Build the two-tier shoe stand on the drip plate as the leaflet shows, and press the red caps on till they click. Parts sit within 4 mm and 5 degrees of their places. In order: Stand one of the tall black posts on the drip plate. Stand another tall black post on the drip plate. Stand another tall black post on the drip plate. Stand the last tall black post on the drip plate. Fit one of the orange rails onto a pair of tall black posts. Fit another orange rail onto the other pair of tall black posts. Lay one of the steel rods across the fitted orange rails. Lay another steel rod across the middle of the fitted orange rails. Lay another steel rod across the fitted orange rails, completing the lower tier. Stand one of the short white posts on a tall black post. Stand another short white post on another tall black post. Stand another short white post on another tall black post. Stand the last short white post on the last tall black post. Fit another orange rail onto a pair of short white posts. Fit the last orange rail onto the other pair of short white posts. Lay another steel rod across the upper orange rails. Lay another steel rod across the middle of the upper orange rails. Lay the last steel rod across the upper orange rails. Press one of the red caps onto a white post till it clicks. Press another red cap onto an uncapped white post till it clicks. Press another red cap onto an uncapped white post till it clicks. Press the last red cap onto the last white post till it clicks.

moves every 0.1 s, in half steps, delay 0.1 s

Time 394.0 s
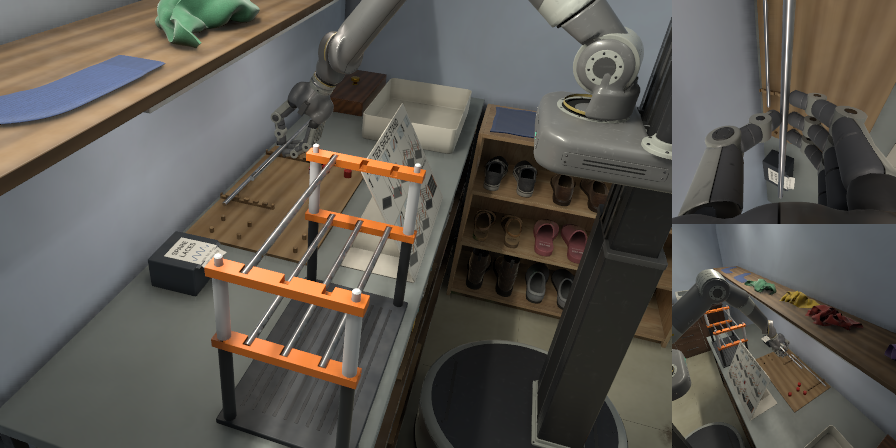C533 R476652577455588513583547471006t500485674i530514677m500515677r470515677e573515562

R531438416499500503500
R532438418499500503500
R530438419501500502500
R528438415501500502500
R530438415501500502500
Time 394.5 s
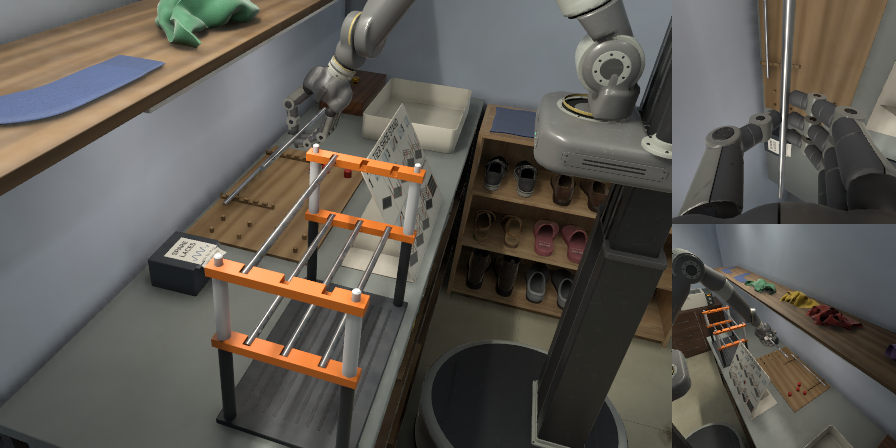C533 R485635554452587513582550471006t500485674i530514677m500515677r470515677e586500545

R529440417501500502500
R528440415502500504500
R528440414
R527442412499500503500
R527444412499500503500
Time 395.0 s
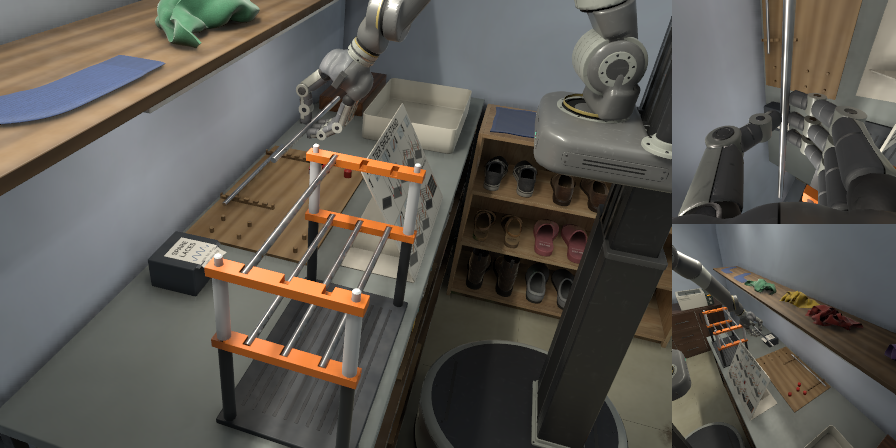C533 R493618531449585514580553471006t500485674i530514677m500515677r470515677e600491535

R527446412501500502500
R524452406502500504500
R520458402502500504500
R517468399502500504500
R513478396502500504500
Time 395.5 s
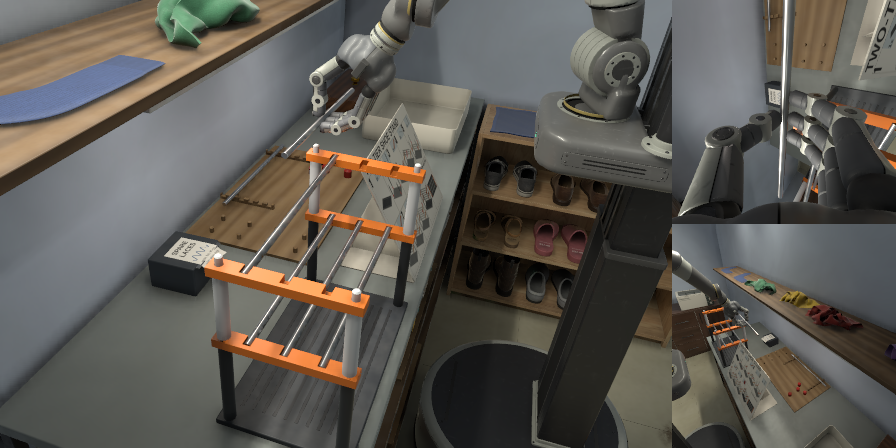C533 R500605505446583515578556471006t500485674i530514677m500515677r470515677e609488528

R511484395
R510486393502500504500
R508490394504500505500
R509494391
R509500391502500504500
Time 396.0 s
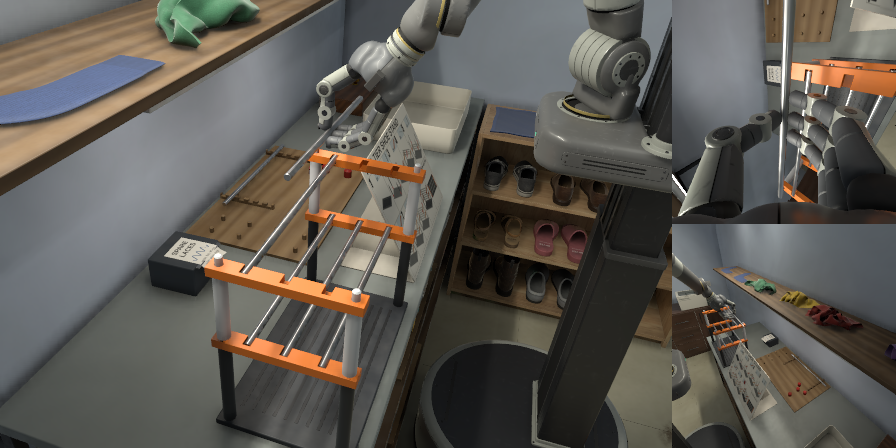C533 R502601476444581517576559473006t500485674i530514677m500515677r470515677e603492518

R508504394502500505500
R506512399502500505500
R505522408502500504500
R504536429
R502542451501500502500
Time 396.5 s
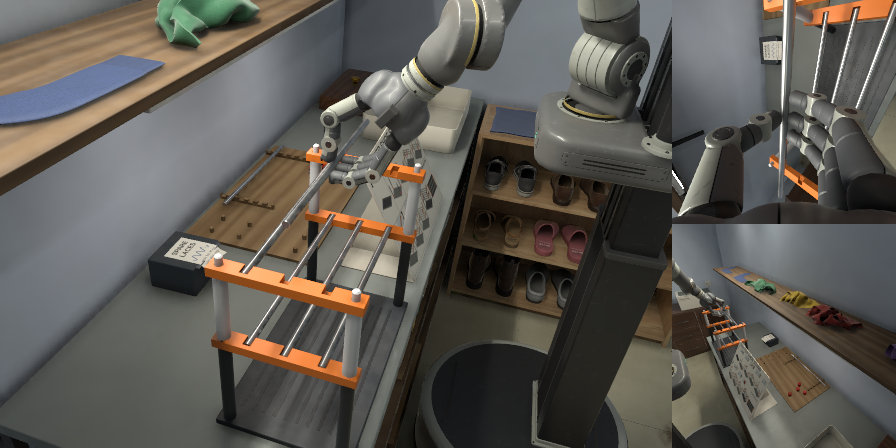C533 R504604448441579519574562474006t500485674i530514677m500515677r470515677e594500503

R503540472
R502532486
R500522496
R500512500
hold
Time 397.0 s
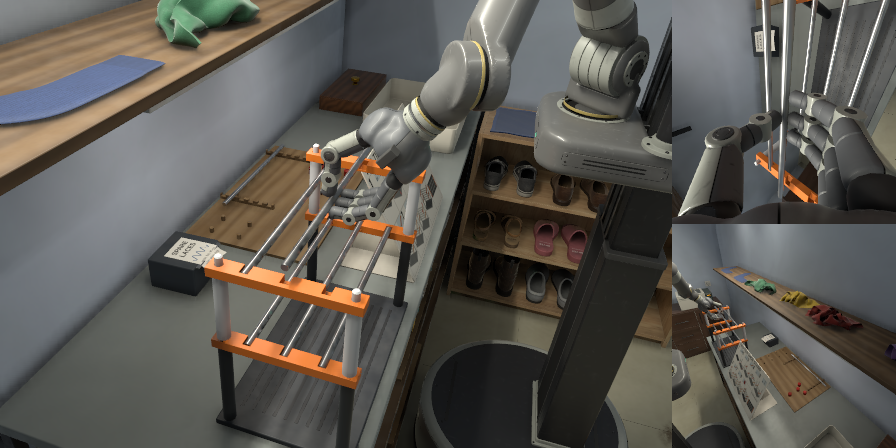C533 R504613443441578520574563474006t500485674i530514677m500515677r470515677e590505498

hold
hold
hold
R501510506504500500500
R502518510506500499500
R501522506504500500500
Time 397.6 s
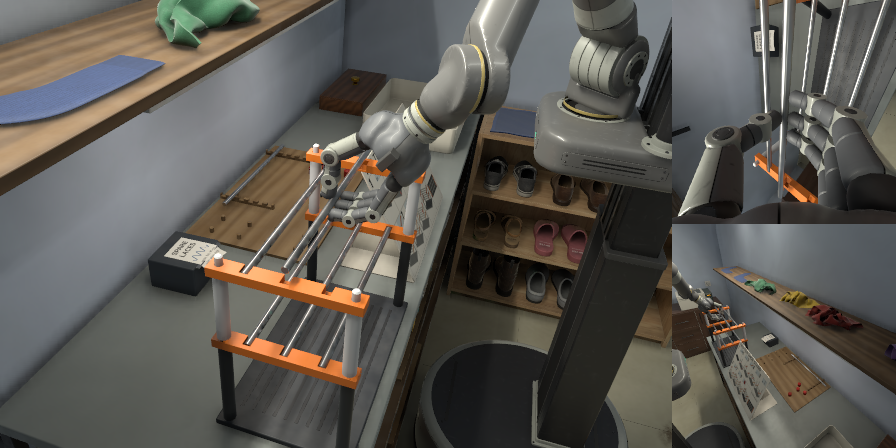C533 R505615444441578521574563475006t500485674i530514677m500515677r470515677e590505497

R499518503
R500510496
R499504492
R499504492
R499508498498500501500
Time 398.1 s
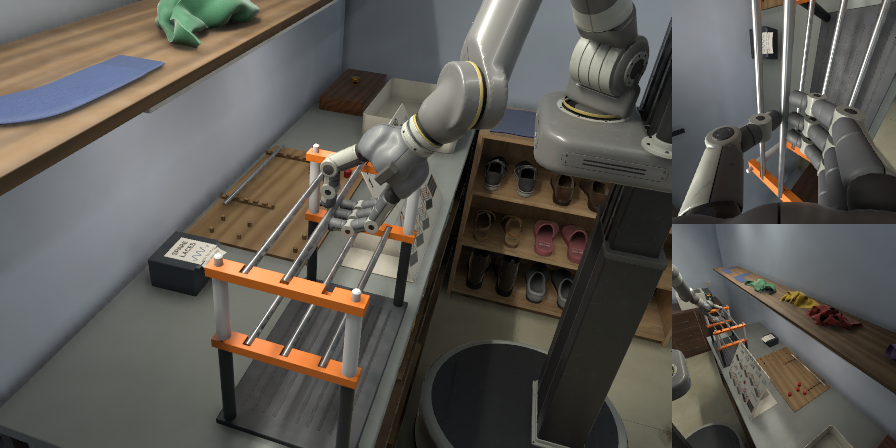C533 R504619443441577522573563476006t500485674i530514677m500515677r470515677e589507495

R501508502496500502500
R502508504496500502500
R502504504
hold
hold
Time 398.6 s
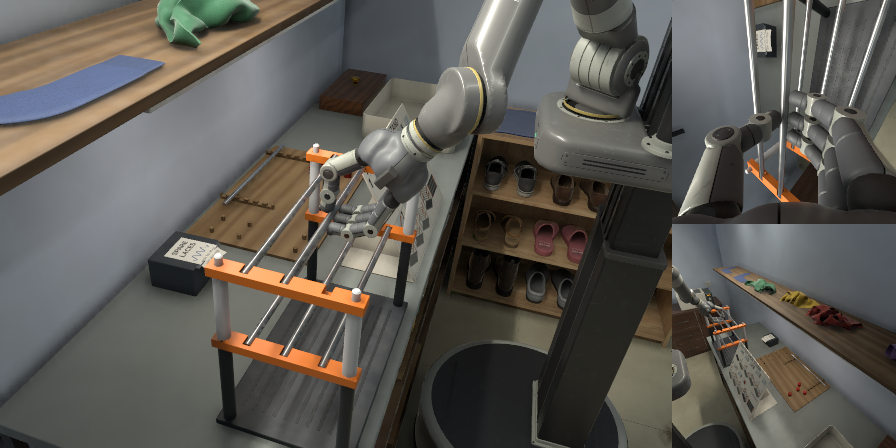C533 R504620443440577521573564474006t500485674i530514677m500515677r470515677e589507495

hold
Rt500504499i500498500m500498500r500498500
R502500499t500501500i500500501m500500501r500499500
Rt500498500i500502500m500502500r500502500
R504496498t500497500i500503500m500503500r500503500
R510486498t500497499i500504499m500504499r500504499
R520474496r500502500
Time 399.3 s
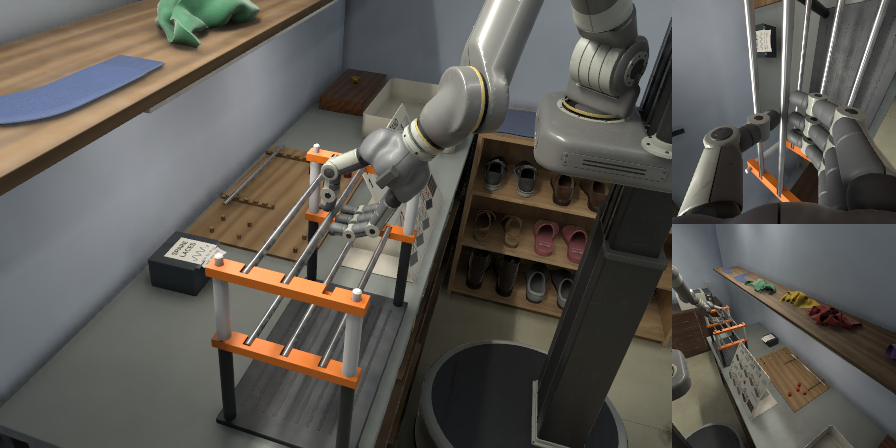C533 R506619443440577521573563474012t500482674i530517678m500517677r470518677e590506495

R529462492t500497500i500503500m500503500r500502500
R534456492t500496501i500503501r500502501
R537454505498500496500m500502501r500502501
R538458522499500494500t500497501r500502501
R535464546499500492500t500498501i500501500
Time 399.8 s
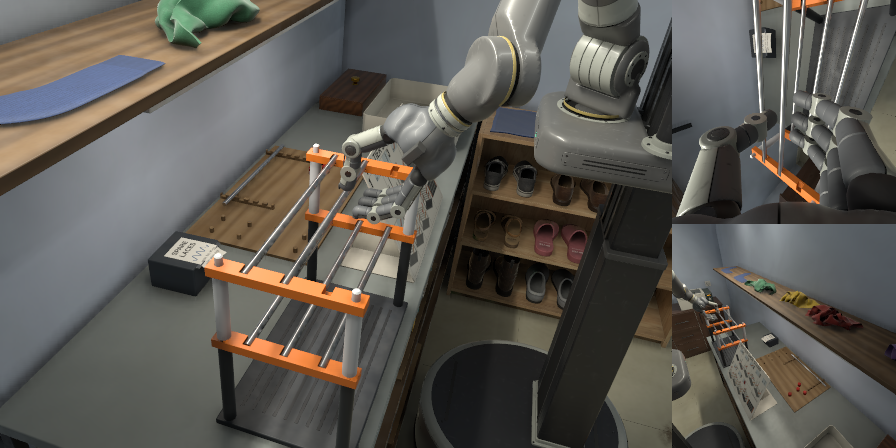C533 R515608444441579520574562474019t500478675i530521678m500521678r470520677e598499501

R532474567499502487500
R526484589498502486500
R523494601498500486500
R519502608498500486500m500501500
R516508606497502488500
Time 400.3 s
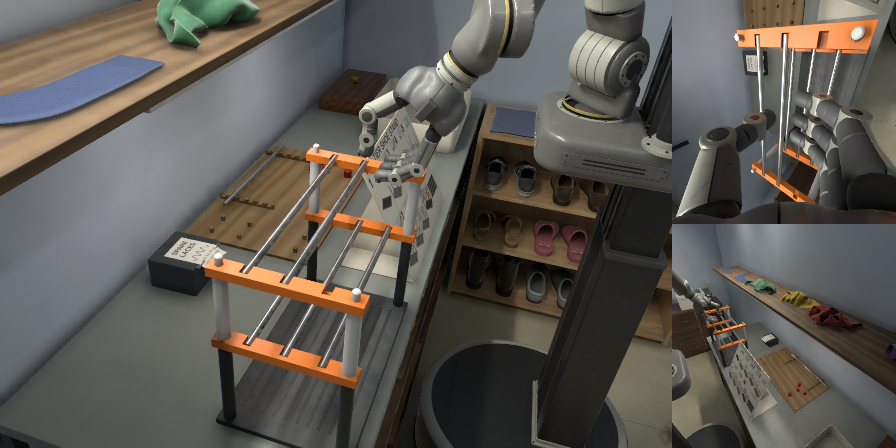C533 R522605467451585518581552473021t500477675i530521678m500521678r470521678e609490517

R514514607
R513516608498500496500
R510518607498498496500
R506518609498498496500
R501518607498500496500
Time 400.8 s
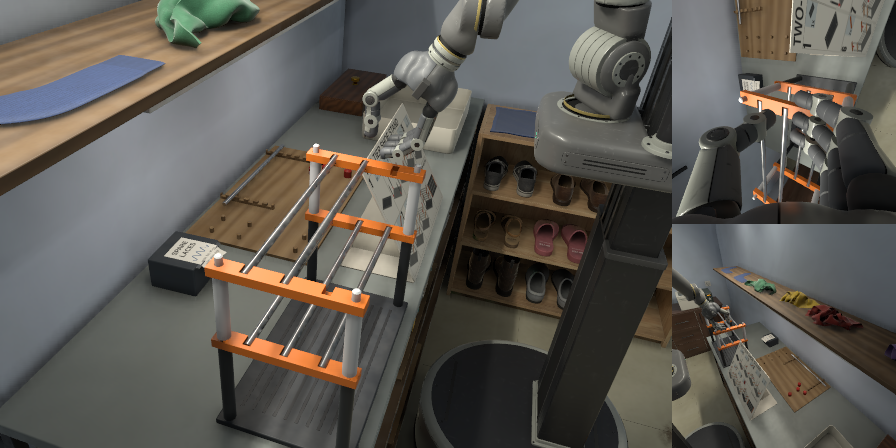C533 R526609497454588515583548473021t500477676i530521678m500522678r470521678e621485527

R497518606498500496500
R492520606500498496500
R488526606500498496500
R484532603500500496500
R482534602501500497500
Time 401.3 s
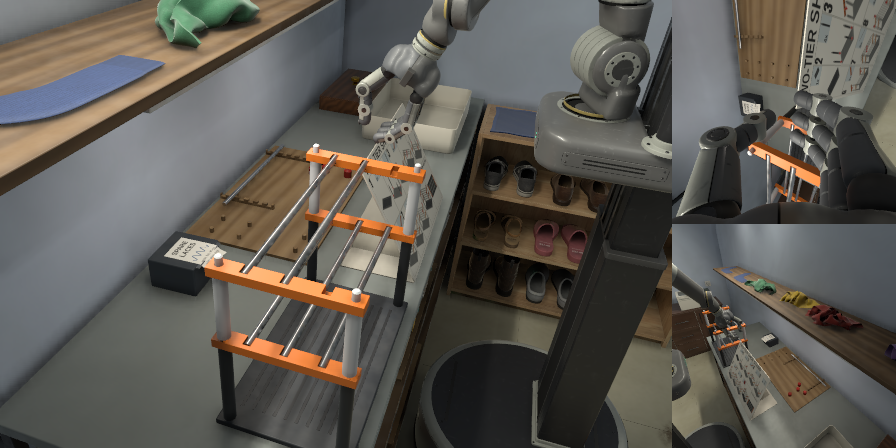C533 R523616526458589514585545473021t500477676i530521678m500522678r470521678e621485532

R478532599
R474530599502498499500
R462522598
R452518595
R446518591
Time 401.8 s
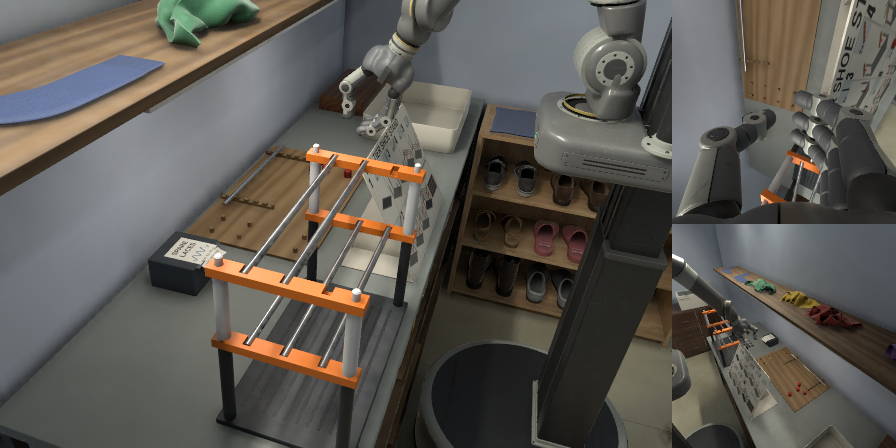C533 R514624552458590514586544474021t500477676i530521678m500522678r470521678e609488540

R445524588501500502500
R445536583502500504500
R447550578500502504500
R446558572500502504500
R447562569500500504500
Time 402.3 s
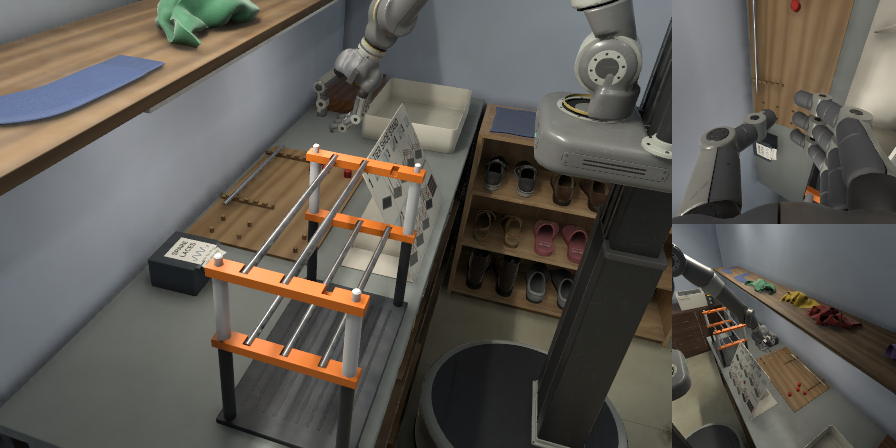C533 R499635575457589514585545473021t500477676i530521678m500522678r470521678e592498554

R447564567500500504500
R447566567498500505500
R445566564
R442564563499500503500
R440562561
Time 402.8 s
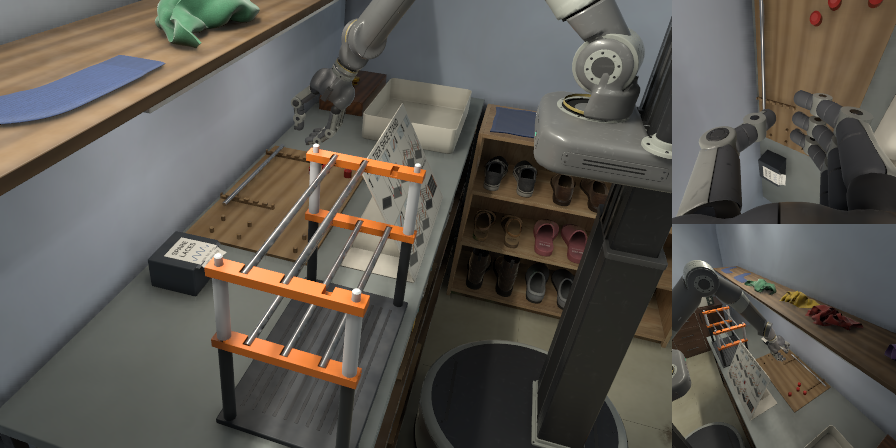C533 R484653594455588513584547473021t500477676i530521678m500522678r470521678e577516572

R437562560498502501500
R434562559497502499500
R432560558499500498500
R428558556500500496500
R428554549499502494500
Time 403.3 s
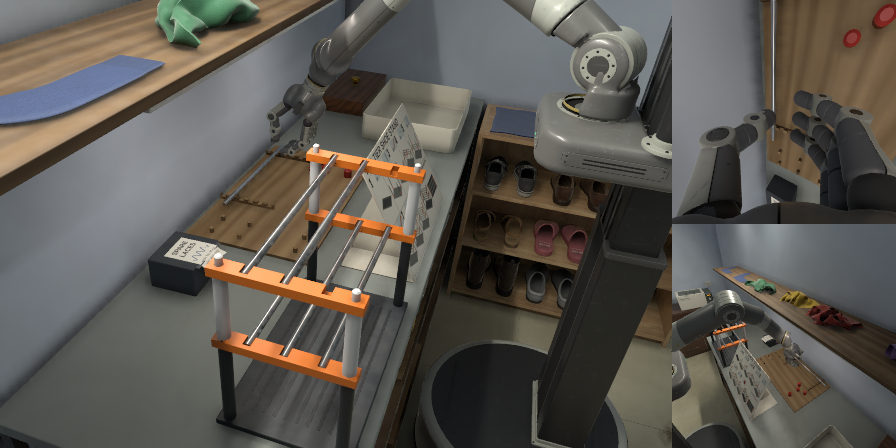C533 R466670610458590512585544472021t500477676i530521678m500522678r470521678e569543590

R433550541500502491500e471618524
R443546529500500491500e476616515
R462540519e481590506
R478532510501502497500e489558496
R490520502
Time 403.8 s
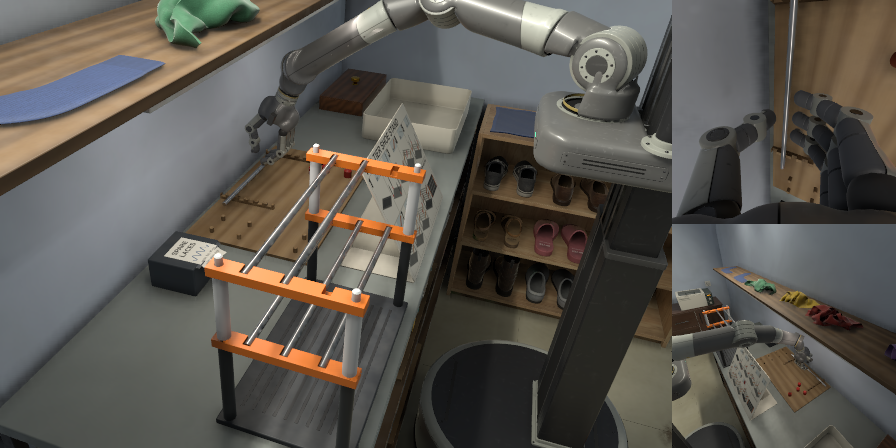C533 R454682619464593511588537470021t500477676i530521678m500522678r470521678e563570594

R495512498
hold
hold
hold
hold
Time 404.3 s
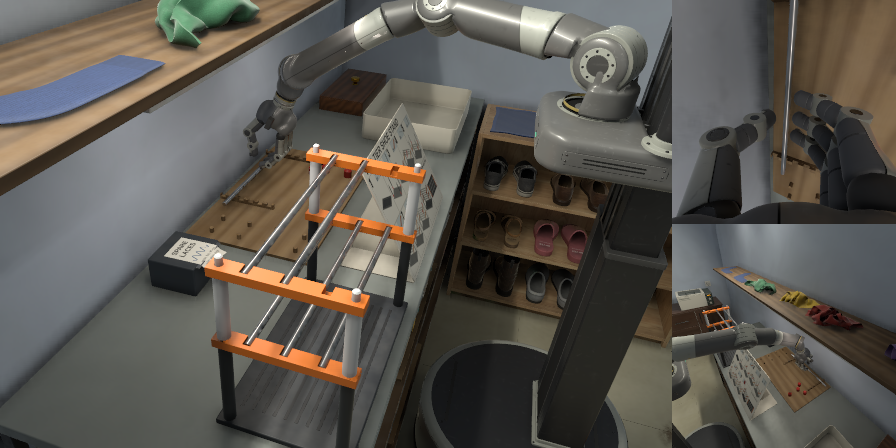C533 R453684619464593512588538470021t500477676i530521678m500522678r470521678e563572593

R497516499t500503500i500496500m500496500r500497500
R494532501t500502500i500499500m500499500r500499500
R494538501500498500500t500505498i500497499m500498499r500498499
R494534501t500501500i500499500m500500501r500500501
R495530502t500504499i500497500m500498500r500498500
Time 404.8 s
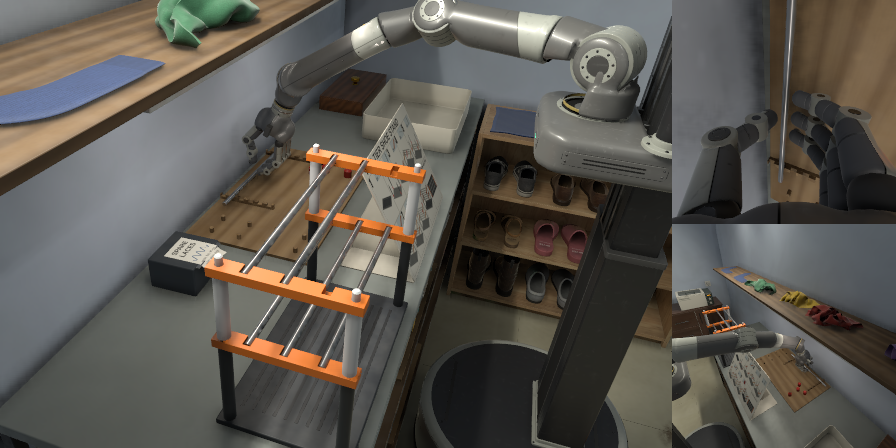C533 R452691619464593512588537471016t500480675i530519678m500520677r470519677e561580592

R495526502t500501501i500499500
R494522501t500501500
R494518501t500505498i500497499m500496499r500497499
R496516502t500501500i500499500m500499500r500499500
R498514501t500504499i500498500m500498500r500498500
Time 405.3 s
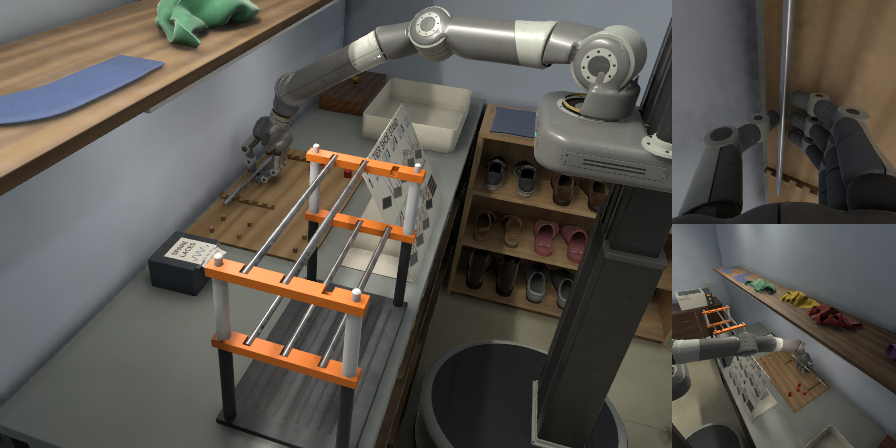C533 R450696619464593512588538471009t500483674i530516677m500516677r470516677e560587589

R500514500t500501500m500501500
Rt500502499m500501500
Rt500503499m500500501
Rt500504499i500499500
Rt500505499m500499500r500500501
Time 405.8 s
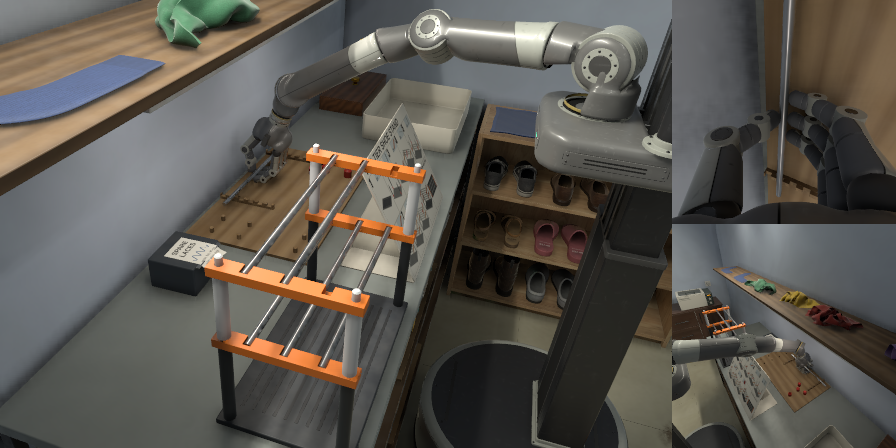C533 R450696619464593512588538471008t500483674i530514677m500514677r470514677e560588589

Rr500499500
R500510500t500506498i500498500m500499500
R500502500t500507498r500498500
R500494500t500508497i500497499m500498499
R500482500t500508497i500496499m500497499r500497499
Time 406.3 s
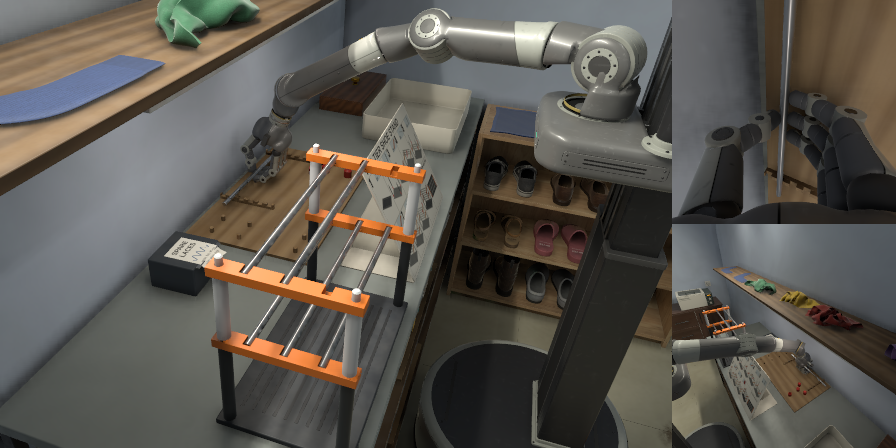C533 R450696619464593512588538471007t500484674i530515677m500515677r470515678e560587589

R501470502t500508497i500495498m500495499r500495498
R501462502
R502460499
R502466499t500508497
R500476500
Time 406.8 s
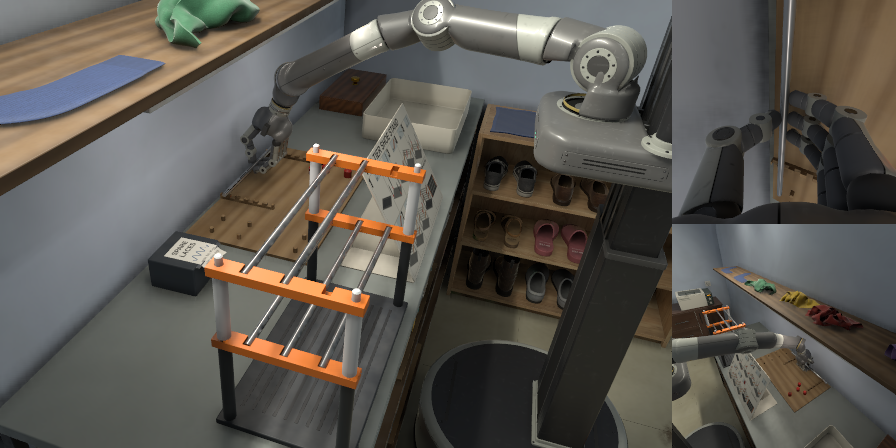C533 R450687619464593512588538471006t500485674i530514677m500514678r470515677e561579591

R500488500
hold
hold
R506492489
R516480476499500503500
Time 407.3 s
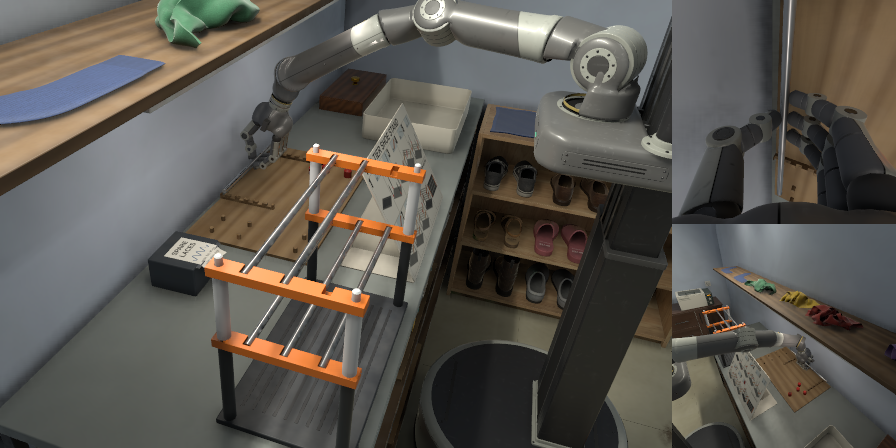C533 R451685618464593512588538471006t500485675i530514677m500514678r470515677e562576592

R527466457499500507500
R536456443499500507500
R542448431497502508500e515386480
R546442425497502508500
R547440423496500506500
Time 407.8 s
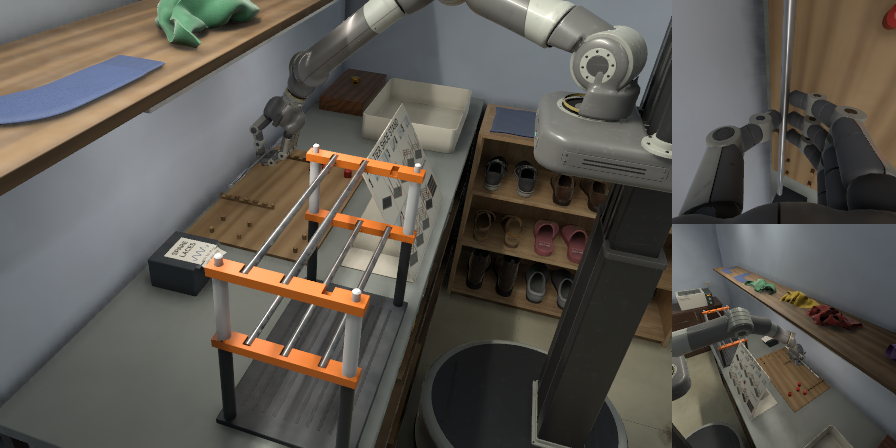C533 R460673602457590511584544470006t500485675i530514677m500514678r470514677e566548589

R547438423496500506500
R542438422496500506500
R540438421497500503500
R539438420497502503500
R537436420497502503500
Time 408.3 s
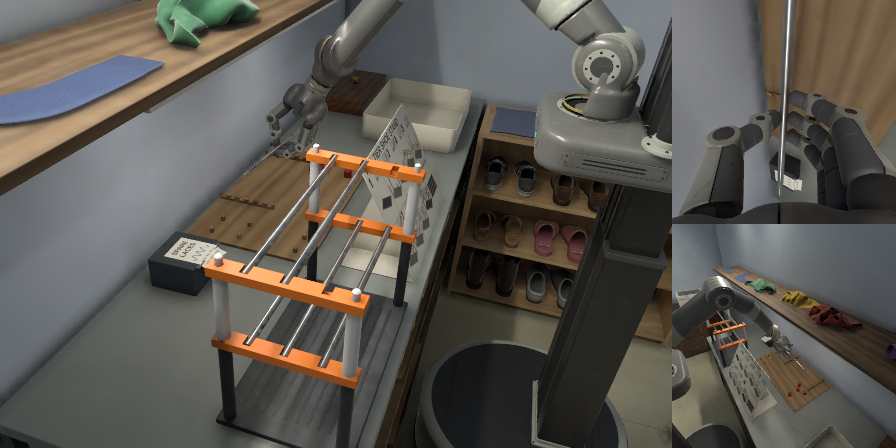C533 R472656581452587509581548467006t500485675i530514677m500514678r470514677e571522571

R537434420497500503500
R535436421497500503500
R535436421497500503500
R534436419497500503500
R534436419497502503500
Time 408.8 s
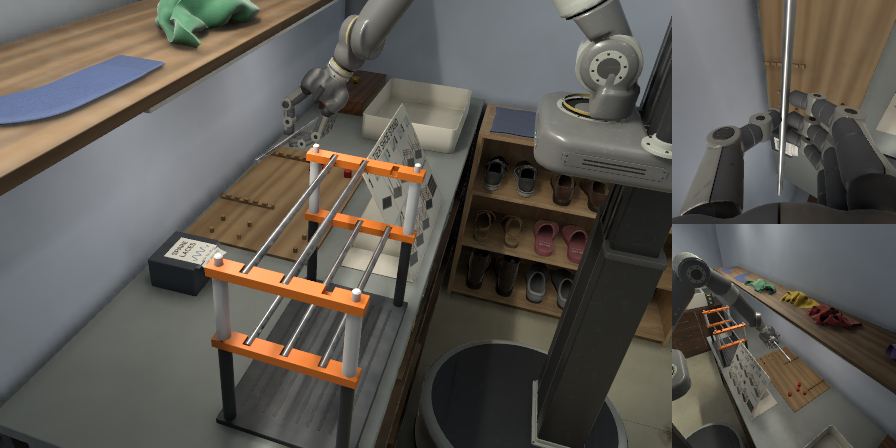C533 R482638560448585507579551465006t500485675i530514677m500514678r470514677e583504552

R534438419497502503500
R534440419
R534442419499500503500
R535442415497500503500
R536446412499500503500
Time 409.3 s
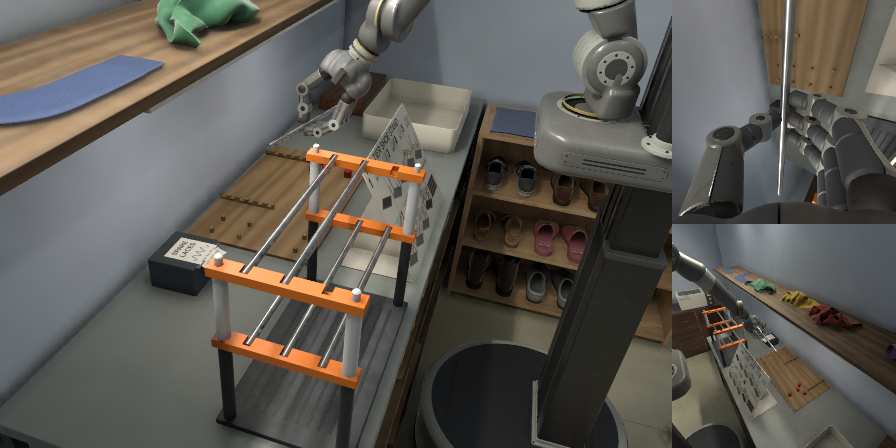C533 R492621537445583505576553463006t500485675i530514677m500514678r470514677e599492537

R536450412
R535456410501500502500
R535466406502500504500
R535474400
R532482399503500503500
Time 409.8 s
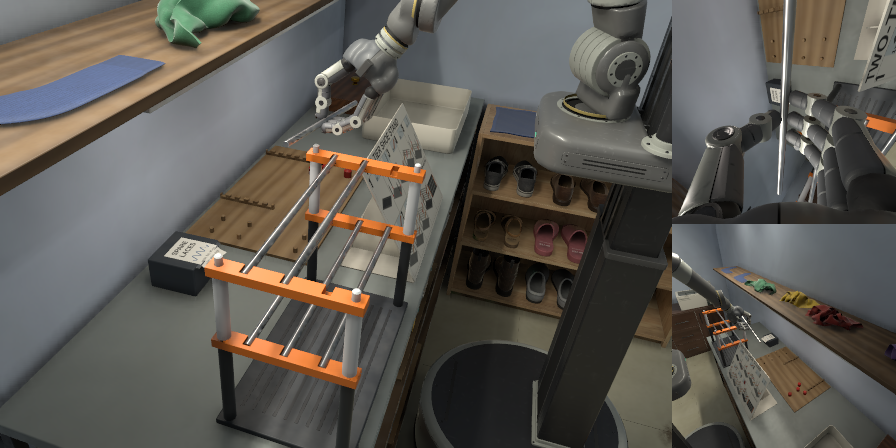C533 R502610512442581506575556464006t500485675i530514677m500514678r470514677e612487528

R527490398505500502500e510500463
R527494397505500502500
R526494395507500501500
R524490396506500499500
R523488394506500499500
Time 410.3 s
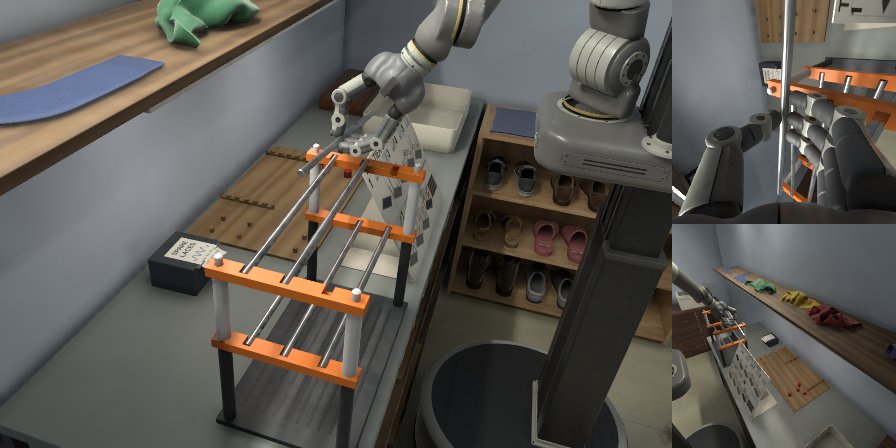C533 R509607484441580511574559467006t500485675i530514677m500514678r470514677e613488518

R524486396507498501500
R524486396509498500500m500495497r500495498
R521486394509500500500
R520492395507500501500
R518502402507498501500
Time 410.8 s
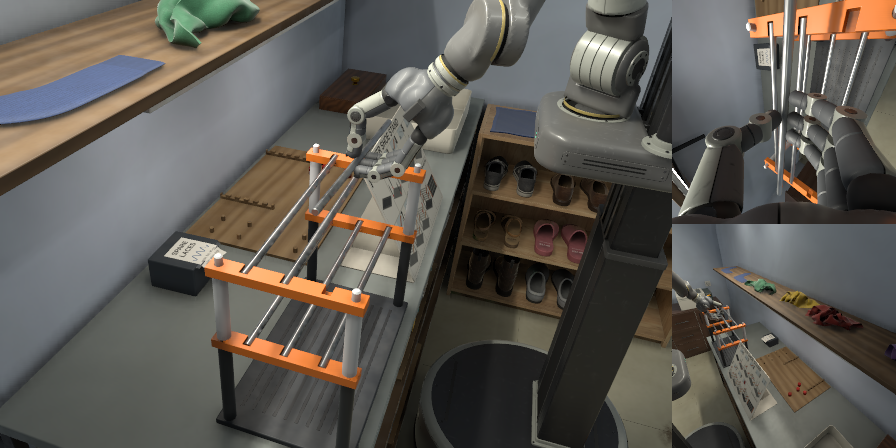C533 R515604455441579517574562472006t500485675i530514677m500514677r470514677e608493506

R517510414506498499500
R513522435504500500500
R509534455503500501500
R506538473
R503532488
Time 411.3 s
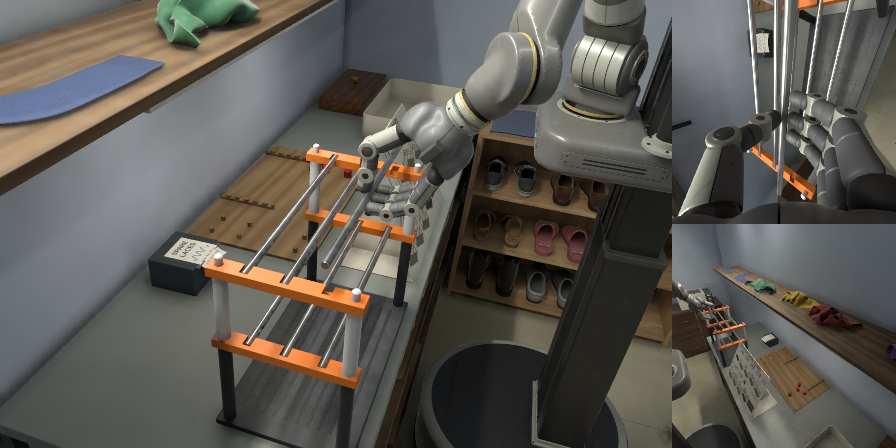C533 R519611438441578520574563475006t500485675i530514677m500514677r470514677e602500493

R501520497
R500512500
hold
hold
hold
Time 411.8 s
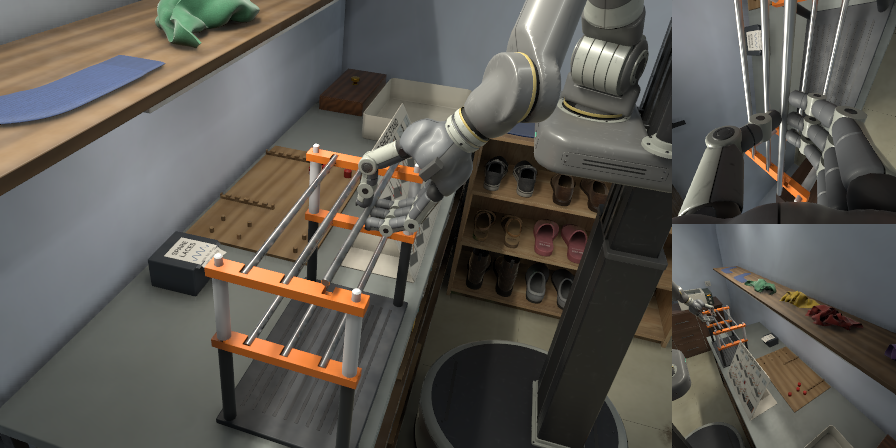C533 R519614438440578520574563475006t500485675i530514677m500514677r470514677e601501492

hold
hold
R502508504504500500500
R503514507508498499500
R504518505
R503516501502500499500
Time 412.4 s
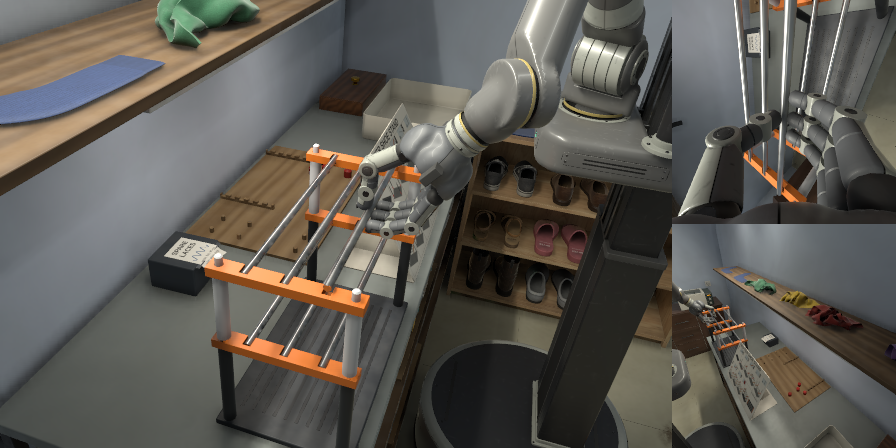C533 R519616439441578522574563478006t500485675i530514677m500514677r470514677e601502491

R498510496
R496506491
R497506493498500501500
R499506498496500502500m500496499
R501508502496500502500
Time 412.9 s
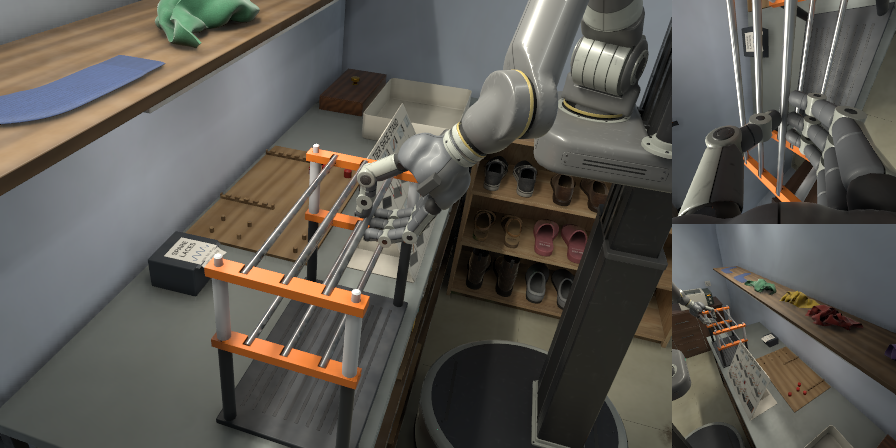C533 R519619437441577522574563477006t500485675i530514677m500514677r470514677e600504489

R502508504496500502500
hold
hold
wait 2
Rt500506498i500496499m500497499r500496499
R503498501t500502500i500499500m500499500r500499500
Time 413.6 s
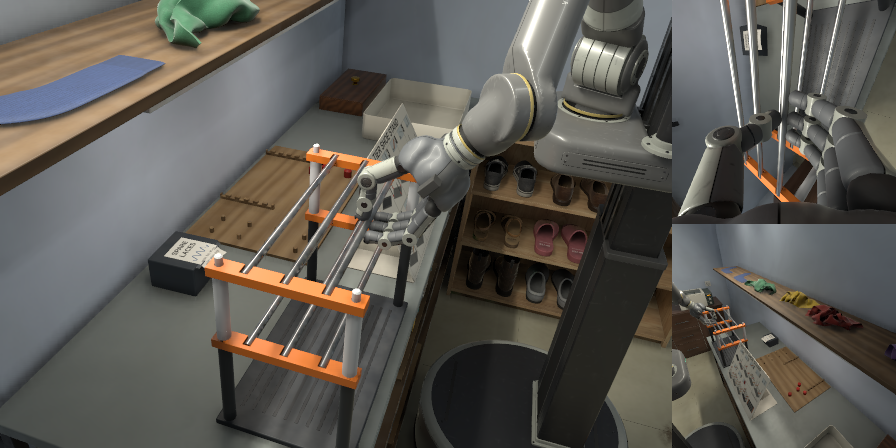C533 R519620438440577520574563476006t500485675i530514677m500514677r470514677e600504489

Rt500499500i500501500m500501500r500501500
R504496498t500498500i500502500m500502500r500502500
R509488496t500497500i500504500m500504500r500504500
R517478495t500496500i500504500m500504500r500504500
R525468493t500495500i500504500m500504500r500504500
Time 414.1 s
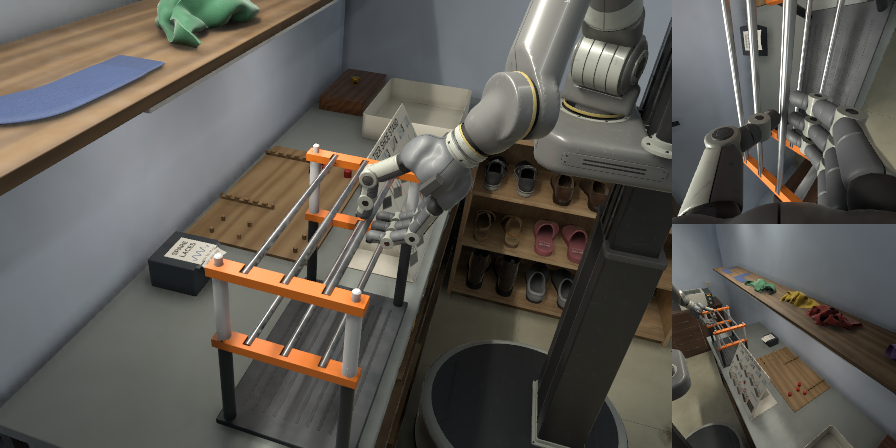C533 R520618437440577520574563476011t500482675i530517677m500517677r470517677e602502490

R527466492i500503500r500503500
R517476495t500497501m500503501r500503501
R505492498t500498501i500502501
R500498500
Rt500499500
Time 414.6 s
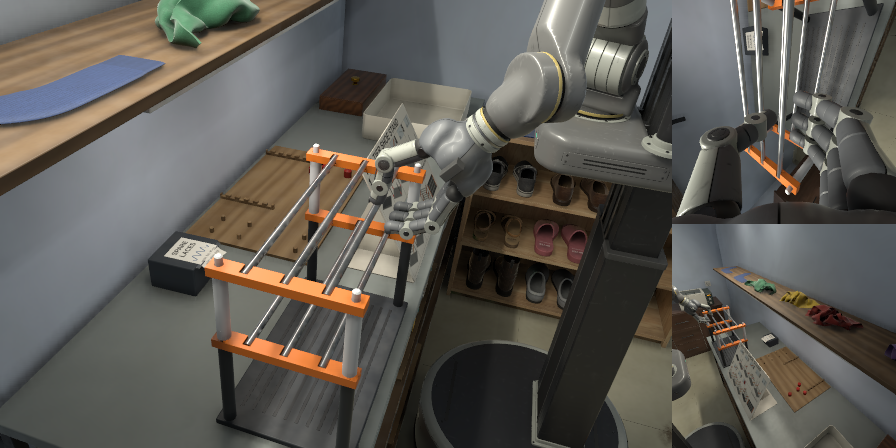C533 R525612436440577520574563476020t500477676i530521678m500521678r470521678e604500492

hold
hold
Rt500499500i500501500r500501500
Rt500490504i500515504m500510503r500515504
Rt500467507i500547505m500532506r500547505
Rt500445504i500577493m500554503r500578494
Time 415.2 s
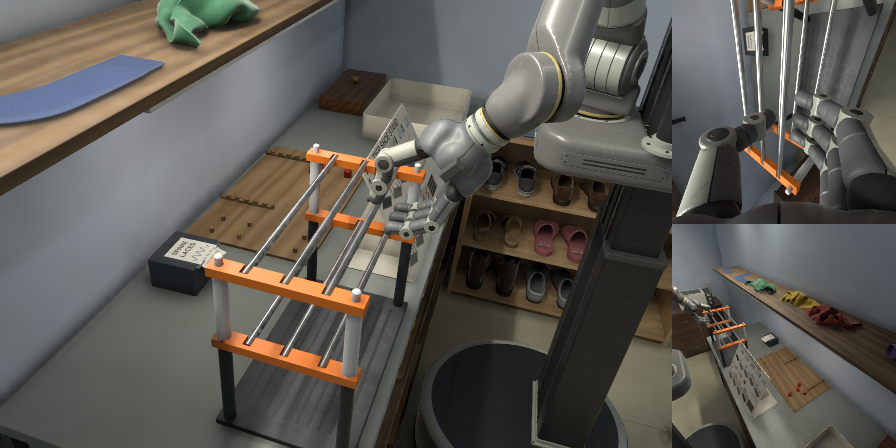C533 R525612436440577520574563476030t500472678i530529681m500526680r470529681e604500492

Rt500445498i500583477m500558497r500583478
Rt500456493i500559475m500541494r500559474
Rt500476494i500530482
Rt500487496i500512491r500513490
Rt500495498
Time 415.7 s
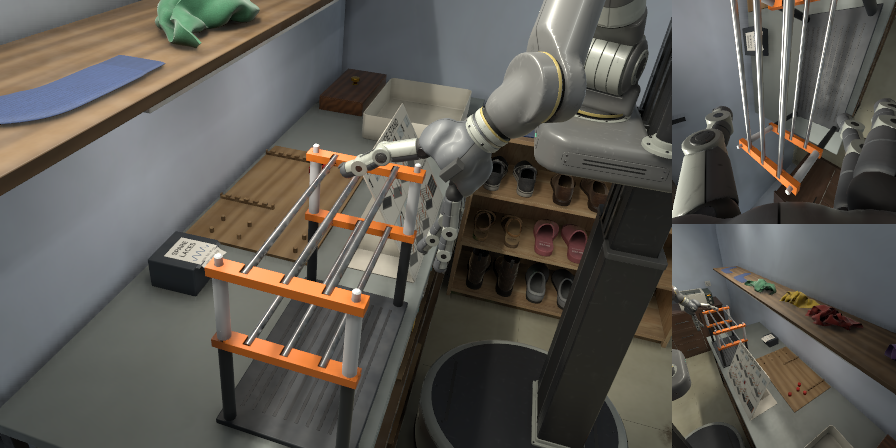C533 R525612436440577520574563476152t500411677i530622660m500589679r470621660e604500492

R499498503t500502499i500503497m500496500
R492492512501496497500t500511499m500488499
R485484526505490496500
R474472546507484495500t500510499m500490499
R466464563508478492500t500508500m500489500
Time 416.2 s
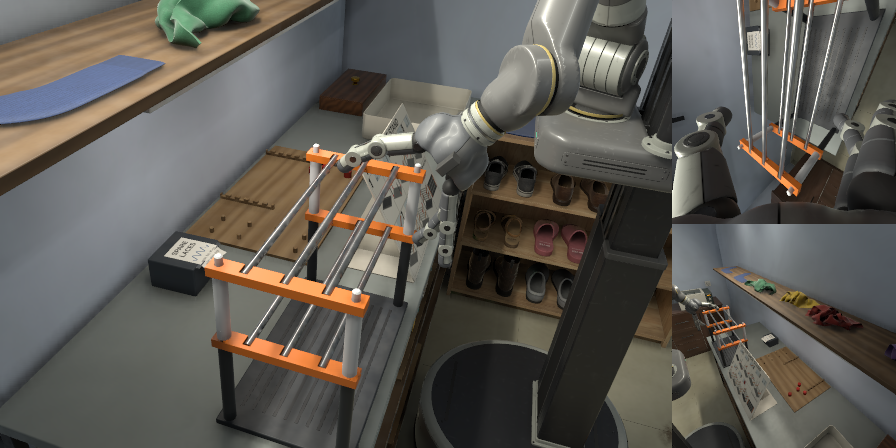C533 R523610440441578519576562481137t500418676i530621660m500578678r470625657e605497497

R459456575509472492500t500508500m500487500
R456456585511468491500t500507500m500487500
R456462589511466491500t500507499m500488500
R455472592512466493500t500507499m500487500
R451482593513466494500t500507499m500487500
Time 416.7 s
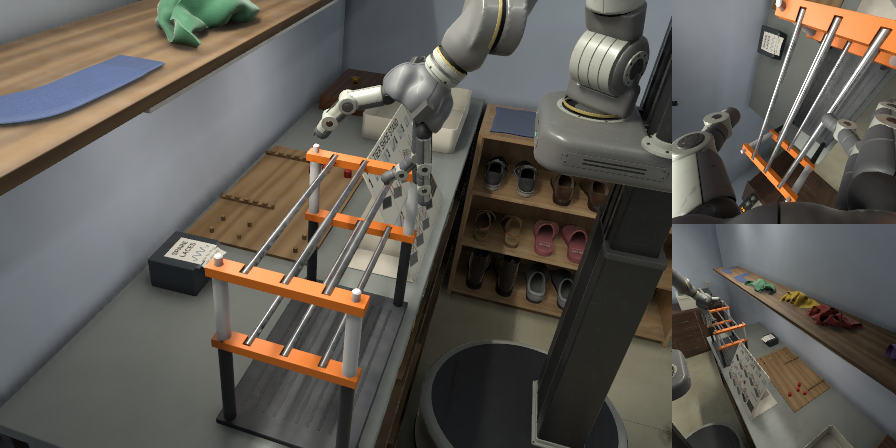C533 R511599461443581510582557510108t500429676i530621660m500561678r470625657e609490516

R454488594511466495500t500508500m500488500
R461496596512466497500t500509500m500488500
R466504596511464500500t500510500m500488500
R472522595510464502500t500510500m500488500
R475534596509466505500t500510500m500488500
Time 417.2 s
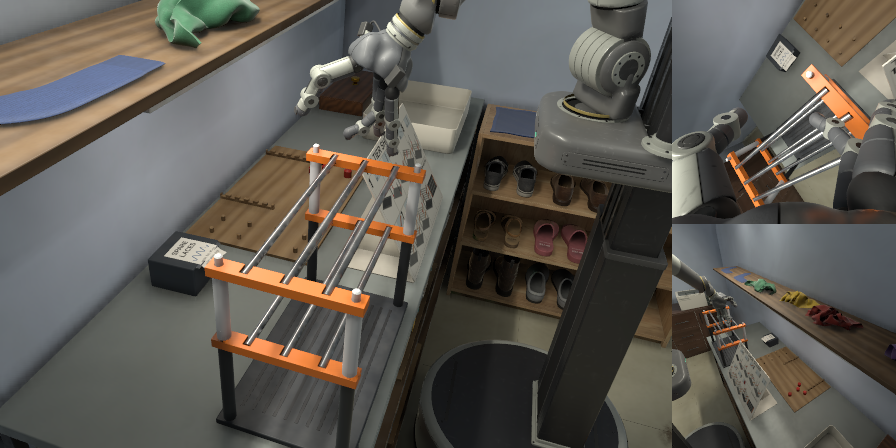C533 R500598487443582500575552542079t500440676i530621660m500542678r470625657e612487527

R482540598510468507500t500510500m500489500
R488540597510470509500t500512500m500495500
R494532581510476507500t500512500m500496500
R498524564507480506500t500512500
R499520557506482504500t500512500
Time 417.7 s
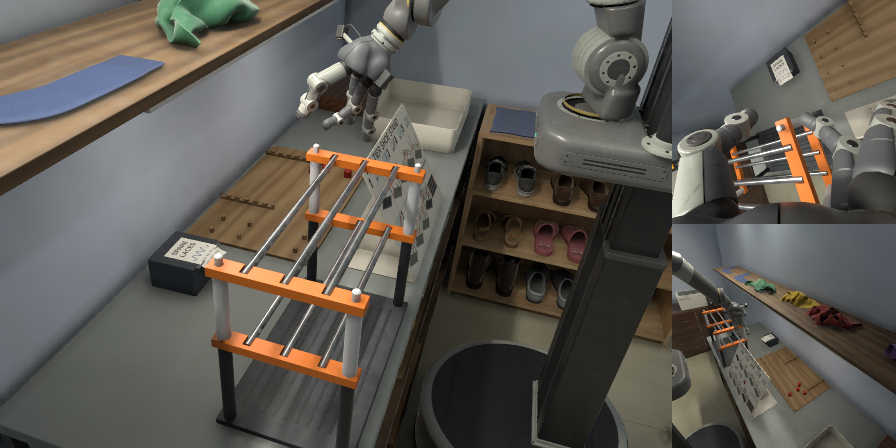C533 R496608511439579491557551565052t500455676i530621660m500531678r470625657e609488536

R501520556506484504500t500501500m500499500
R502520558507484506500t500503499i500502498m500493498r500498501
R502520558507484506500t500505500i500504496m500500501r500499500
R502520558506484504500t500505500i500504496m500501500r500500499
R504524575507480506500t500504500e492514562
